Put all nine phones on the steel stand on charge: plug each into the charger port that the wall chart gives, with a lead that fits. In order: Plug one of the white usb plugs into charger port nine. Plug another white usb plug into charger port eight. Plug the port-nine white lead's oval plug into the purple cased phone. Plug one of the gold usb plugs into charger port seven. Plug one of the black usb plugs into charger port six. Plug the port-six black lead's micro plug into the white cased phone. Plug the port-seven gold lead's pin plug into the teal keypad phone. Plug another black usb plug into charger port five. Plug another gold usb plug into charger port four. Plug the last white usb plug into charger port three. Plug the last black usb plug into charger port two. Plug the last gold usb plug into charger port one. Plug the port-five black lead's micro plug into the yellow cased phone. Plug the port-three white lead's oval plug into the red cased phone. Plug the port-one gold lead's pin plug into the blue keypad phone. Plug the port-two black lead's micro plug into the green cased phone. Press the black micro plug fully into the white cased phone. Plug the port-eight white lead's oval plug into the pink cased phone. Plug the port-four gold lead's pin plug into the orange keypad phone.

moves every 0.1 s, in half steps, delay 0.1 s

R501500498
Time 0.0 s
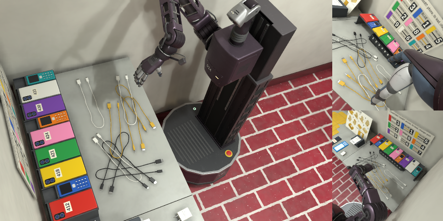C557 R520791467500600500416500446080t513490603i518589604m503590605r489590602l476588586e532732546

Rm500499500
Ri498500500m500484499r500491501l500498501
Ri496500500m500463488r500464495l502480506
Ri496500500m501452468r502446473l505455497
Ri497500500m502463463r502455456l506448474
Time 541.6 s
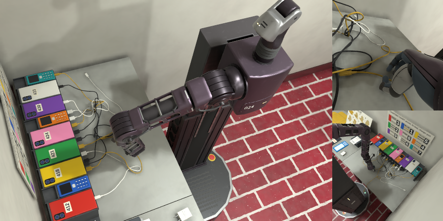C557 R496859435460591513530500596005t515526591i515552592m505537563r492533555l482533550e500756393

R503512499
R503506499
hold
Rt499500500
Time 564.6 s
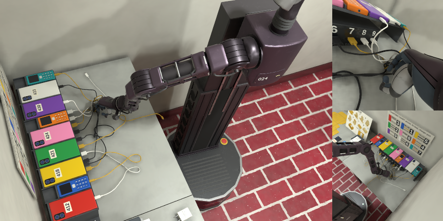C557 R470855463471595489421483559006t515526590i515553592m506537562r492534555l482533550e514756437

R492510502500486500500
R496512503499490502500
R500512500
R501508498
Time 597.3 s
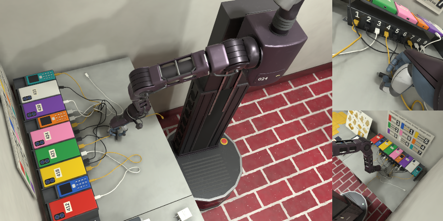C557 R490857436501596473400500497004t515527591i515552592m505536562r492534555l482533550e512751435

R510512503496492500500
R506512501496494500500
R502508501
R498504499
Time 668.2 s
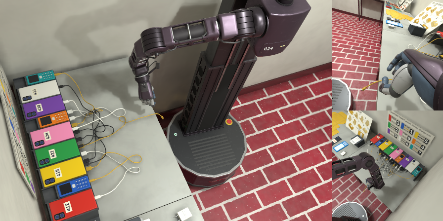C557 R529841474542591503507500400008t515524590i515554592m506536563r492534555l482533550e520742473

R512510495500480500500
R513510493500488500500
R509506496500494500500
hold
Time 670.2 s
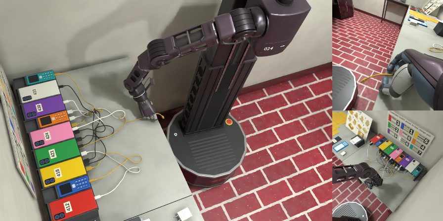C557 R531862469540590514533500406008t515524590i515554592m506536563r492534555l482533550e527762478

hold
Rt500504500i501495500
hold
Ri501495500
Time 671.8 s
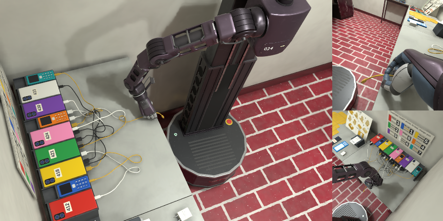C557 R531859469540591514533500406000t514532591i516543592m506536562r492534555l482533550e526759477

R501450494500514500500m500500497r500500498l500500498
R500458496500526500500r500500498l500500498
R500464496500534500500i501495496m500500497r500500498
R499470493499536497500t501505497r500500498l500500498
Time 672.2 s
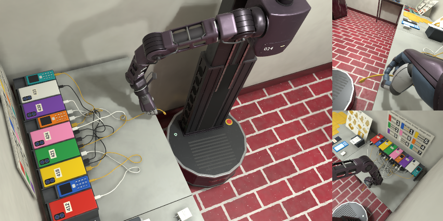C557 R531850468540591510524500403000t515532591i516543592m506536558r492534552l482533547e522749474

R499474493499536497500i501494496m500500498
R498476492500538500500m500501498r500501498l500501498
R497478489500538500500t500506497
R496480486500536500500m500501498
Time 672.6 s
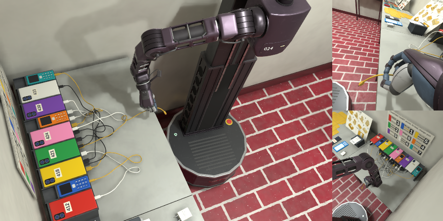C557 R530845467542591499498500400000t516532591i519542592m506537555r492534550l482533545e520744473

R494482486500536500500r500501499l500501499
R493482483500538500500r500501499
R492486482500538500500m500500499
R490488481500536500500r499501499l500500499
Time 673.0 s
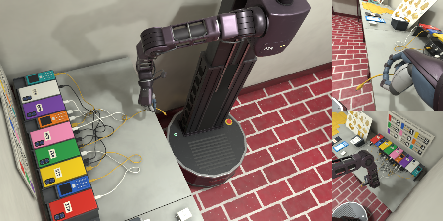C557 R529841463541591488471500404000t516532591i519542592m506538554r492535548l482535544e520740471

R487490477499536502500
R486492475499538502500
R486494472500538500500i498495496r500500499
R482496470500538500500t500507496
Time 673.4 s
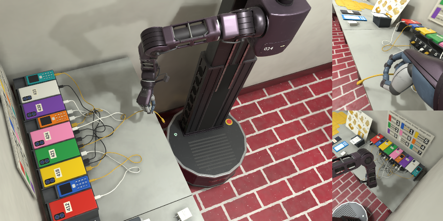C557 R525839459536591478447500415000t516532591i519542592m506538553r491536547l482535543e520738469

R480500469500536500500i498494496
R478502468500536500500
R480502469500532500500
R483502473499526502500
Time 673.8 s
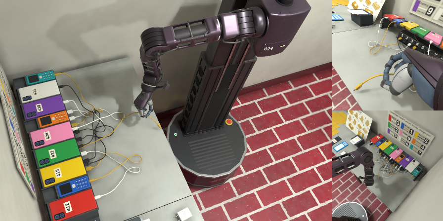C557 R521839452529591469427500432000t515532591i518542592m506538553r491536547l481535543e520737467

R485502476499520502500
R491502484500514500500i500493495
R496500491
hold
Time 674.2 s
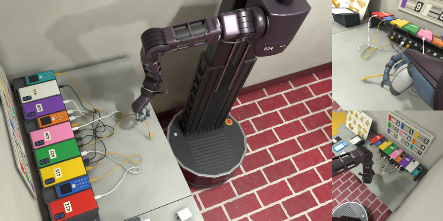C557 R517839448524590465417500444000t515532591i517542592m506538553r491536547l481535543e520737466

hold
hold
hold
hold
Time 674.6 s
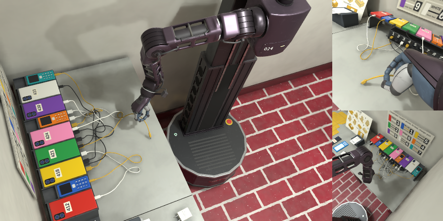C557 R517839447524590465417500444000t514531591i516542592m506537553r491536547l481535543e520736466

hold
hold
hold
R499514497499504502500
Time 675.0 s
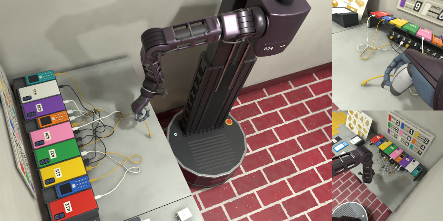C557 R517839447524591465417500444000t514531591i516542592m506537553r491536547l481535543e520736466

R494530494499510502500
R489544494500514500500
R485552499500516500500
R480556508502520501500
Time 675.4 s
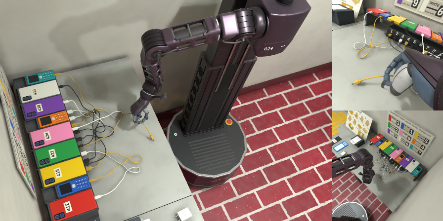C557 R515845446521590463414500449000t514531591i516542592m506537553r491536547l481535543e521741469

R481554515502522501500
R483544518500518500500
R486536518499512502500
R490526515
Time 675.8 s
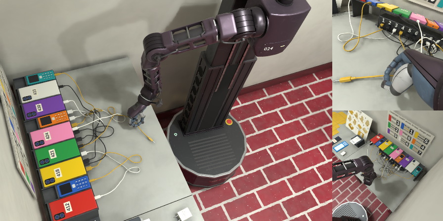C557 R511856449517590461408500461000t514531591i516542592m506537553r491536547l481535543e523752474

R493518512
R496512507
R498508504
R501504503
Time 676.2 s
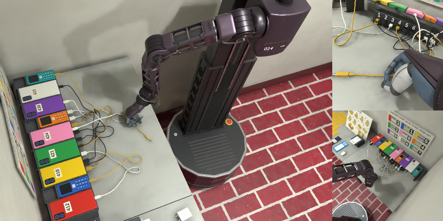C557 R509860452515590460407499463000t514531591i516542592m506537553r491536547l481535543e524756477

hold
hold
hold
hold
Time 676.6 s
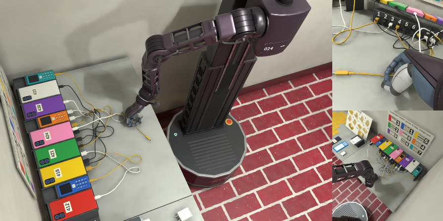C557 R508861452515591460407499463000t514531591i516542592m506537553r491536547l481535543e525757478

Rt501504497i501498497m500500502r500500501l500500501
Rt501497499i500507499m500499503r500498505l501499503
Rt500492501i498513500m500499507l501498506
Rt501491502i498513501m500500505r500498507l500499504
Rt500493501m500500505
Rt500497500i499503500m500500504l500500501
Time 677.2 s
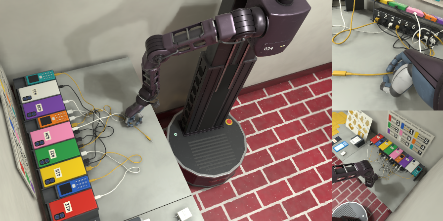C557 R508861452515591460407499463006t514526591i515553591m506536559r492534552l482533547e525757478

Rl500500501
hold
Rl500500501
R503498499
R504486497500496500500l501500501
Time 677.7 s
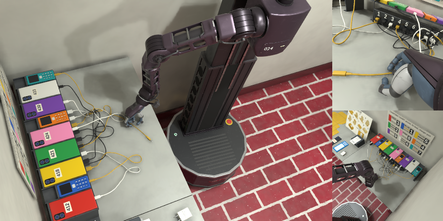C557 R508861452515591460407499463011t514523591i514556592m506536562r492533555l481533549e525757478

R504474497500492500500
R506458492501488498500
R512448486501484498500
R521444477500482500500
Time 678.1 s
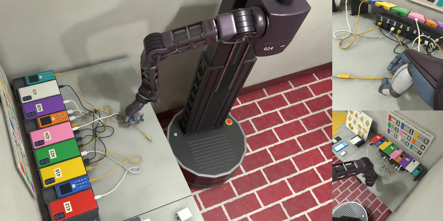C557 R509855451518591462409500457011t514523591i514556592m506536562r492533555l482533549e523752475

R529446470500482500500
R529458470500486500500
R522472476
R515486485
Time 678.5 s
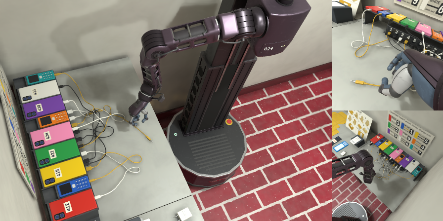C557 R514845446522591464415500448011t514523591i514556592m506536562r492533555l482533549e521742469

hold
hold
hold
R516508488500492500500t500502499i500498499
R529518475500486500500t501505498i501496498m500500498r500501499l500500499
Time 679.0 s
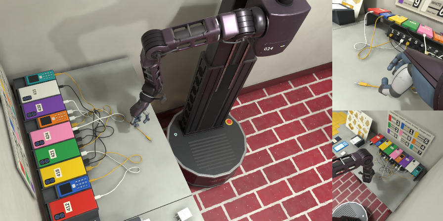C557 R515844445522591464415500448011t514523591i514556592m506536562r492533555l482533549e521740468

R538534466500478500500t500501500i500499500m499500500r500501500l500500501
R540548467501474498500t500503499i500498499m500500499r500500499l500499500
R530554473500476500500t500504499i500496499m500500497r500500498l500500498
R520550484500482500500t500499500i500499500m500500501r500500501l500500501
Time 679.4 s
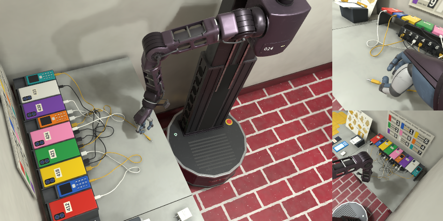C557 R522851439527591467423500436007t515525590i515554591m505536562r492534555l482533550e522747470

R511540492500490500500t500501500i500498500m499500500r500500499l501500500
R506530497t500498501i500502501m500500502r500500502l500500501
R504522500t500499501i500502501l500500501
R503514499
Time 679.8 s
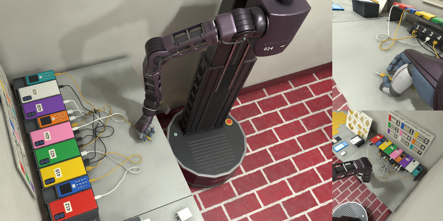C557 R525860437530590470429500430004t515527590i515552590m505536561r492534554l482533549e525756473

hold
Rm500500501
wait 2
Rt500504500i500495500
hold
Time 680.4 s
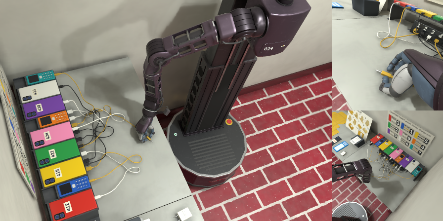C557 R525862437530590470429500430007t515526590i515554591m505536563r492534556l482533550e525758474

hold
Rt500502500i501495500
Rt500502500i501495500
hold
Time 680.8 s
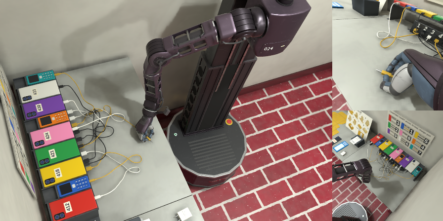C557 R525862437530590470429500430001t515529590i515549592m505536563r492534556l482533550e525758474

Rt500503498i500497498m500500499r500500499l500500499
Rt501508495i501492494m500500497r500500497l501500498
Rt501511494i502490493
R503500499t501506497i501494496m500500497l501500498
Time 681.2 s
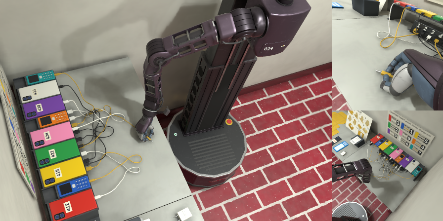C557 R525862437530590470429500430000t515530590i515547591m505536562r492534555l482533550e525758474

R503496499t501504498i501496497m500500497r500500498l501500498
R503488499r500500498
R502478501m500500497r500500498l500500498
R502468501t500506498i501494498r500500498l500500498
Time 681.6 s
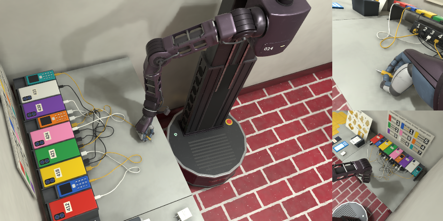C557 R525861437530590470429500430000t515530590i516547591m506536558r492534552l483533547e525757473

R503456499
R503446499i501494497m500500498r500500498l500500498
R503440499
R503444499499500502500t501508496i502492495m500500498r500501498l500501498
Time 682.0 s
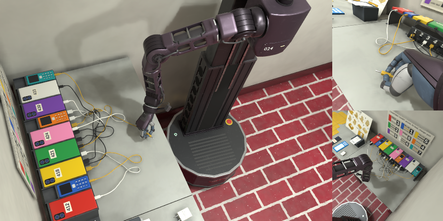C557 R525852437530591470429500430000t515530590i515547592m506536556r492534550l482533545e522748470

R503456499t501509495i502491494m500501498
R503478499t502510495i502490494
Rt501509496i500491495r500501499l500501499
Rt501506498i500494497
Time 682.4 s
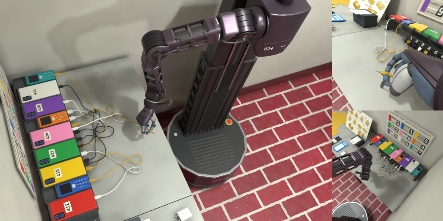C557 R525844437529591470428499430000t515530590i517547592m506537553r492534548l482534543e521740467

Rt501506497
Rr499501499
R500498500500502500500
R495494504500508500500
R488488510500518500500
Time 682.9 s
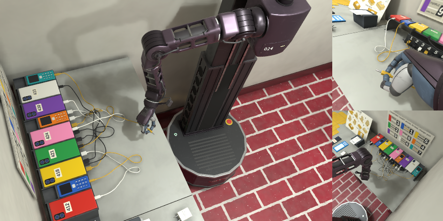C557 R525844437529591469428500430000t515530590i515547592m506537553r491536547l482535542e521740467

R482484517502528501500
R479480523502534501500
R478480524500536500500
R478482524500538500500
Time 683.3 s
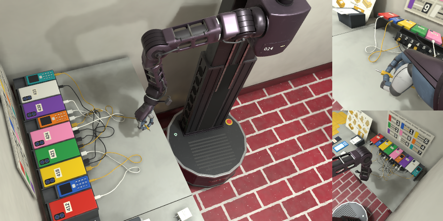C557 R521841440523591465417500444000t515530590i515547592m506537553r491536547l482535542e521737466

R480482525500538500500
R481484526500538500500
R483484527500538500500
R483484527500538500500
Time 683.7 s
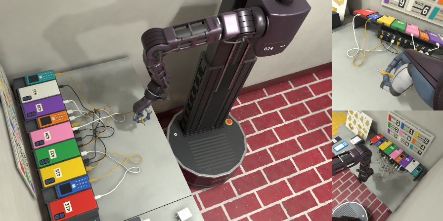C557 R516837445514591460405500468000t515530590i515547592m506537553r491536547l482535542e521735464

R485486528502536501500
R487488529502536501500
R488488530499538502500
R490488531499538502500
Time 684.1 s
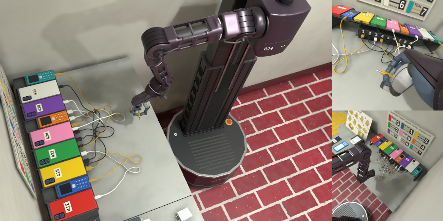C557 R512835451503591458400500494000t515530590i515547592m506537553r491536547l482535542e521733463

R491490529500538500500
R493492530500536500500
R495492531500536500500
R496492532502538501500
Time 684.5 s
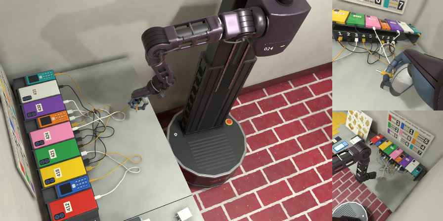C557 R509832458491590458402500521000t515530590i515547592m506537553r491536547l482535542e521731462

R497492530502538501500
R498492529500538500500
R500494530500536500500
R503494529500538500500
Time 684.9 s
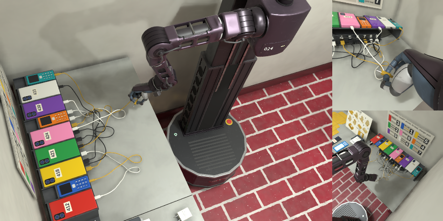C557 R507831464480591462411500547000t515530590i515547592m506537553r491536547l482535542e521730462

R505494530500538500500
R507496529500538500500
R509496530502538501500
R510496528503536499500
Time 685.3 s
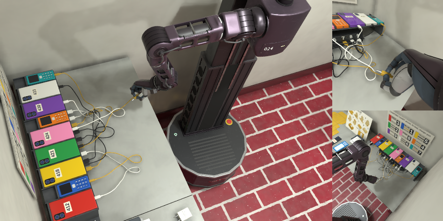C557 R508830471471590469427500568000t515530590i515547592m506537553r491536547l482535542e521729461

R512498529501536498500
R513498527500536500500
R513498523500534500500
R512498520500528500500
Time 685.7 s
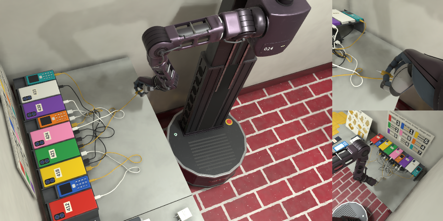C557 R509830477464591478447500585000t515530590i515547592m506537553r491536547l482535542e521729460

R515498519500518500500
R515498519502510501500
R510498515
hold
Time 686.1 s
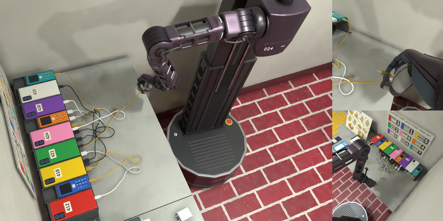C557 R512829481461591483460500592000t515530590i515547592m506537553r491536547l482535542e521729460

hold
R503500499
hold
B500498500
Rt501505498i501493496 B502491500
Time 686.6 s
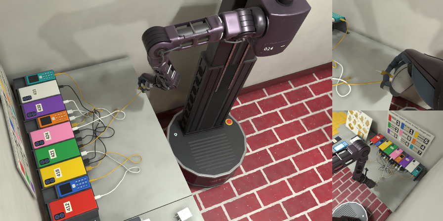C557 R512830482461591484461500592000t515530590i515547592m506537553r491536547l482535542e521729460

B504481500
B505471501
B506462501
B508456501
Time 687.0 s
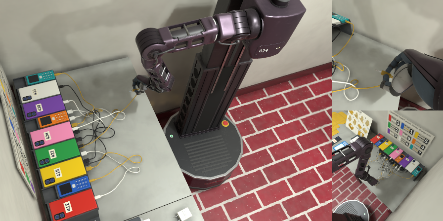C557 R504829478461591484461500592000t515530590i515546592m506537553r491536547l482535542e515729457

B509451500
B509449501
B509448501
B509450501
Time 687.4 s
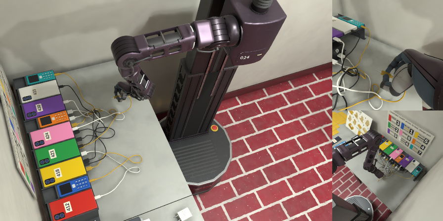C557 R484830467461591484460500592000t515530590i515546592m506537553r491536547l482535542e496729447

B508454501
B507459501
B506467500
B504476500
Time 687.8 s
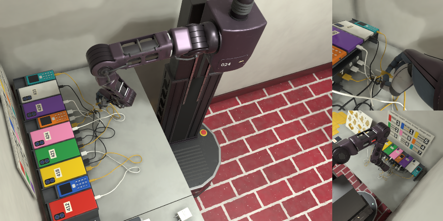C557 R467830457461591484460500592000t515530590i515546592m506537553r491536547l482535542e478729436

B502486500
hold
hold
hold
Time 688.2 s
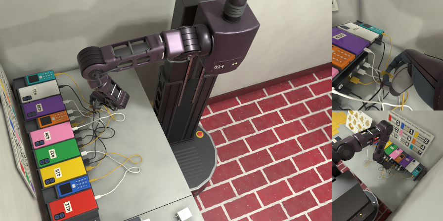C557 R463830455461591484460500592000t515530590i515546592m506537553r491536547l482535542e472729433

hold
hold
R488510496501500498500
R481518494502502496500
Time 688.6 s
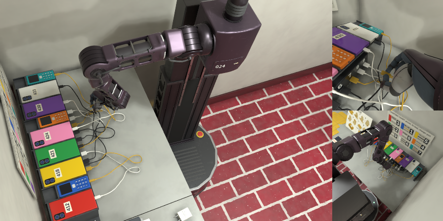C557 R462830455461591484460500592000t515530590i515546592m506537553r491536547l482535542e472729433

R469526490503504495500
R459530487503504495500
R452528483503502495500
R450522482503502495500t501507497i502492495
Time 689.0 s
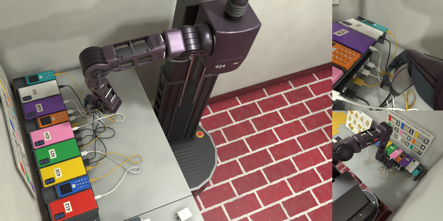C557 R455836453464592486462499593000t515530590i515546592m506537553r491536547l482535542e472731434

R457512483503502495500t501509496i502491494
R466504484t501507497i502492495
R477500488t500506497i500493495
R486500492
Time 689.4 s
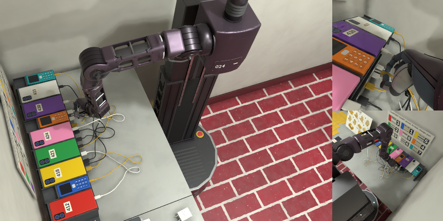C557 R446838450467594488463499593000t515530590i518546592m506537553r491536547l482535542e472733435

R493500496t501506498
Rt501506497i501494496
hold
hold
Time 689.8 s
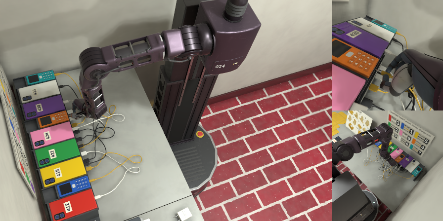C557 R444838449467594488463499593000t515529591i516546591m506537553r491536547l482535542e472733435

R505498503499498506500
R505498503496496512500
R506498501497494514500
R506498501497494514500
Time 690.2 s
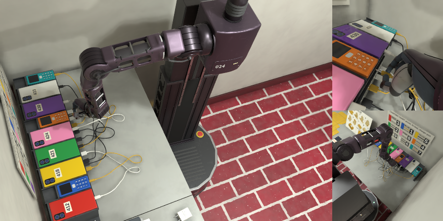C557 R445838449463592486461499592000t515529590i516546591m506537553r491536547l482535542e472733435

R504498500496494512500
R503498499496496507500
hold
hold
